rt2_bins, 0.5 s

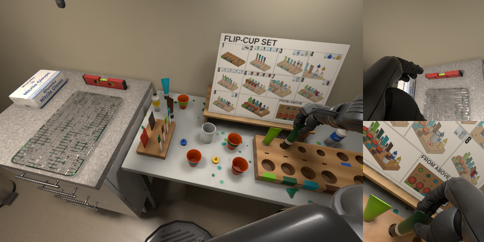R 280 -517 159, 1 0 -100, 87 -49 1, 7, tips 14 35 124, 24 55 126, 5 57 125, -10 42 56, -22 41 51. L 581 91 513, 0 0 -100, -100 0 0, 96, tips 15 12 123, 21 -106 124, 4 -106 125, -13 -107 122, -28 -104 102. Base. Head -17 50. Camera 68 -25 619, 61 -19 -77, -29 -96 0

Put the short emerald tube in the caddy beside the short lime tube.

0 129 128 125 127 124 110 255 128 128 128 128 128 128 128 128 128 128 128 128 128 128 128 128 128 128 128 128 128 0 128 128 128 128 128 128 128 128 128 128 128 128 128 128 128 128 128 128 128 128
